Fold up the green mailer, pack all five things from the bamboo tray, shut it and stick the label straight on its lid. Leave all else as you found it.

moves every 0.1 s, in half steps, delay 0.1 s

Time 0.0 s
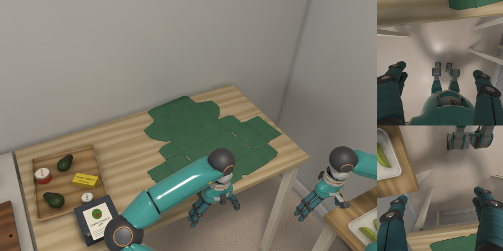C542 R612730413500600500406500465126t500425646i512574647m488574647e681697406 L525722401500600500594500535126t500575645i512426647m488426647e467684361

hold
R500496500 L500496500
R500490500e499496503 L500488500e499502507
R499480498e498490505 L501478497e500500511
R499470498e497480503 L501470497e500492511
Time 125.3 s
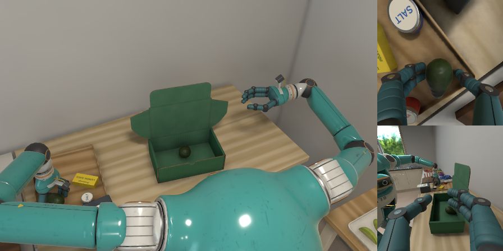C542 R559687495405509472472500596029t500476645i512522646m488523647e645701446 L392748429500600500463500407055t500537646i512465647m488465647e396666358

Lt500495500i500505500m500505500
Lt500495500i500505500m500505500
Lt500494500i500505500m500505500
Lt500499500i500500499m500505500
Lt500497499i500502499m500502499
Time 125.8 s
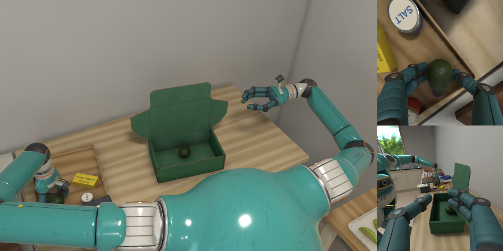C542 R559687495405509472472500596029t500476645i512522646m488523647e645701446 L392748429500600500463500407045t500532646i512469647m488470647e396666358

Lt500493498i500505499m500504499
Lt500489497i500508499m500506498
Lt500490498
Lm500507499
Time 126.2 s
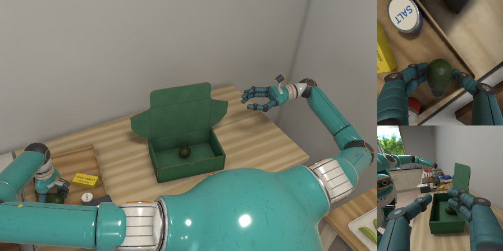C542 R559687495405509472472500596029t500476645i512522646m488523647e645701446 L392748429500600500463500407043t500530645i512470646m488471647e396666358

hold
hold
L500472500
L500442500
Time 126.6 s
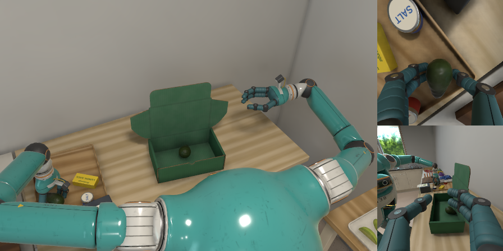C542 R559687495405509472472500596029t500476645i512522646m488523647e645701446 L392748429500600500463500407042t500530645i512470647m488471647e396666358

L507416506
L521408508
L544412520
L565426531500498500500
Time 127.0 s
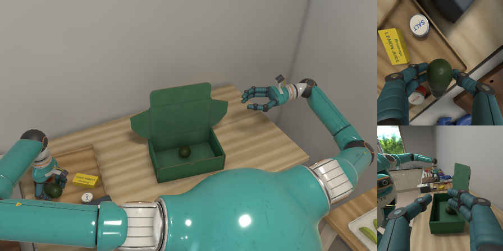C542 R559687495405509472472500596029t500476645i512522646m488523647e645701446 L394732429500600500463500407042t500530645i512470647m488471647e396659356

L585454540499496498500
L595478544499496498500
L601492548500496500500
L601496548500496500500
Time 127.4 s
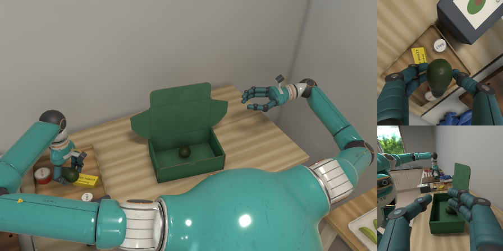C542 R559687495405509472472500596029t500476645i512522646m488523647e645701446 L411721437501600500465500406042t500530645i512470647m488471647e396662364

L601500548500496500500
L601500548500496500500e518530586
L600500546499496498500
L600500546499496498500
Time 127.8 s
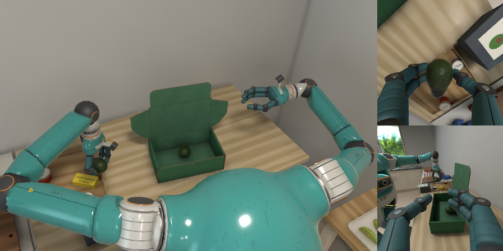C542 R559687495405509472472500596029t500476645i512522646m488523647e645701446 L432721447500600500468500405042t500530645i512470647m488471647e399670381

L601498548502496499500
L601500548502496499500
L600500546500496500500
L600500544500496500500
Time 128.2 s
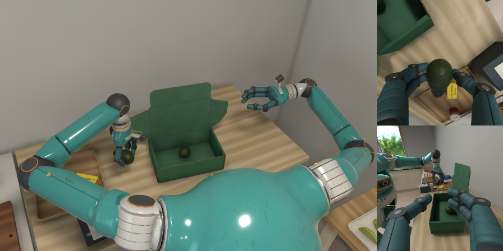C542 R559687495405509472472500596029t500476645i512522646m488523647e645701446 L454721457500600500471500404042t500530645i512470647m488471647e407676401

L602500545502496499500e565494579
L600500546500496500500e567478575
L601498548500496500500e575484572
L600502546500496500500e581498567
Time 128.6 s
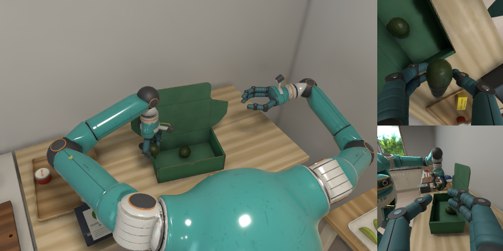C542 R559687495405509472471500596029t500476645i512522646m488523647e645701446 L475721467500600500474500404042t500530645i512470647m488471647e421675418

L600498546502496499500e585498561
L600498546502496499500
L600500546502496499500
L600500546
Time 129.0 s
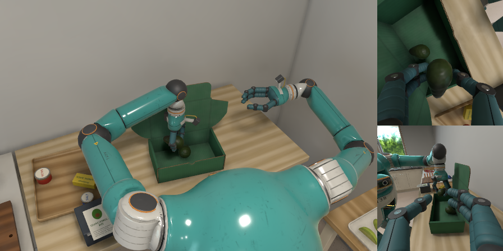C542 R559687495405509472471500596029t500476645i512522646m488523647e645701446 L500721479500600500477500403042t500530645i512470647m488471647e445674435

L598508545500498500500
L592520541
L567552530502500499500
L538584518
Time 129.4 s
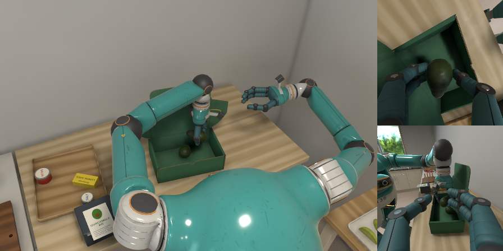C542 R559687495405509472472500596029t500476645i512522646m488523647e645701446 L518723487500600499478499402042t500530645i512470647m488471647e462674440

L514596507
L503588501e506540493
L500568500
L498546501t500494499i500505499m500505499
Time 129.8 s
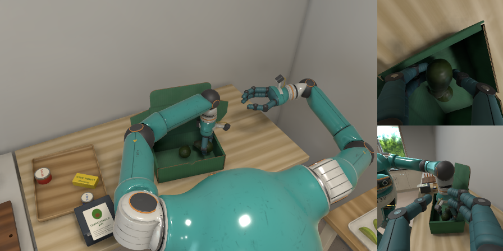C542 R559687495405509472472500596029t500476645i512522646m488523647e645701446 L523741489500600500478500402042t500530645i512470647m488471647e468683440

L500524500t500498500i500502500m500502500
Lt500501500i500499500m500499500
L500500500t500502500i500498500m500498500
Lt500503500i500496500m500496500
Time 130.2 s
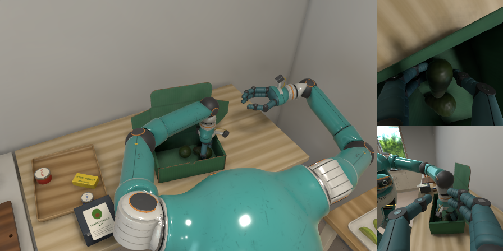C542 R559687495405509472472500596029t500476645i512522646m488523647e645701446 L523748489500600500478500402045t500532646i512469647m488470647e468686439

Lt500503500i500496500m500496500
Li500498500
hold
hold
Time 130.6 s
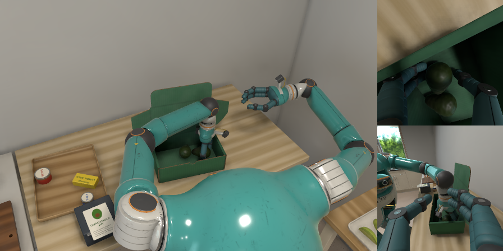C542 R559687495405509472472500596029t500476645i512522646m488523647e645701446 L523748489500600500478500402051t500534646i512466647m488467647e468686439

hold
L500494500
L500474500
L502448499
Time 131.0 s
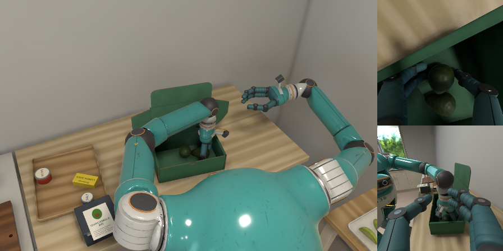C542 R559687495405509472472500596029t500476645i512522646m488523647e645701446 L523747489500600500478500402052t500535646i512466647m488466647e468686439

L499424498
L490412498
L465420489
L435440480t500504500i500496500m500496500e431470491
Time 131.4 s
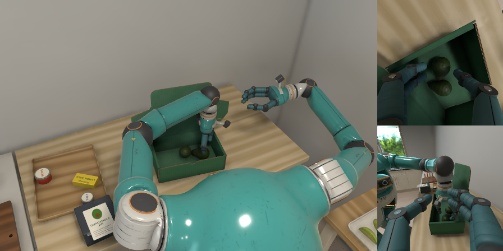C542 R559687495405509472472500596029t500476645i512522646m488523647e645701446 L522733489500600501478501402052t500535646i512466647m488466647e466679440

L412468473
L401488468i500496500
L400500465
L401500467
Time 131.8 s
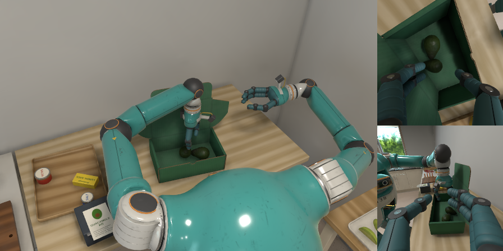C542 R559687495405509472472500596029t500476645i512522646m488523647e645701446 L505725484500600501478501402058t500538646i512463647m488463647e449675436

L399500467498498501500
L399500467
L399500467e423492444
L399500467e426488440
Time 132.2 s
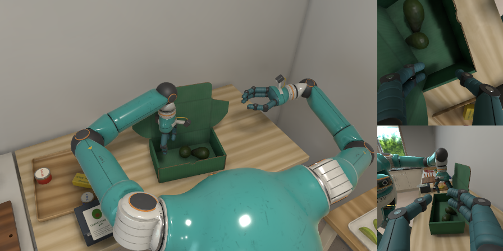C542 R559687495404509472472500596029t500476645i512522646m488523647e645701446 L484724476500600501479501402059t500539646i512462647m488463647e430677426

L399498467
L401500467
L401498467500498500500
L401500467
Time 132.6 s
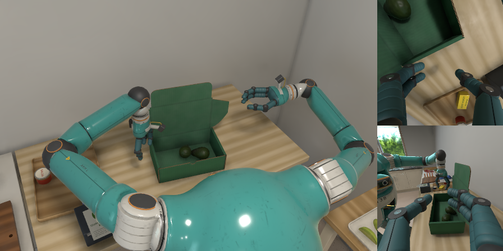C542 R559687495404509472472500596029t500476645i512522646m488523647e645701446 L460724468500600500479500402059t500539646i512462647m488462647e412674408

L399500467
L399500467
L399498467
L401498467
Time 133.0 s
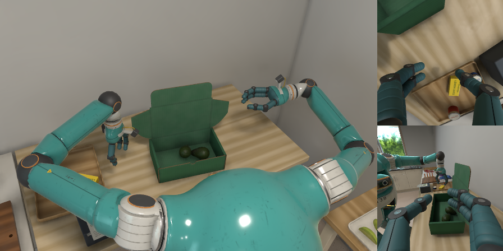C542 R559687495405509472472500596029t500476645i512522646m488523647e645701446 L441724462500600500480500402059t500539646i512462647m488462647e405672397

L403500468e476476439
L409500470500498500500
L424500474
L441498480
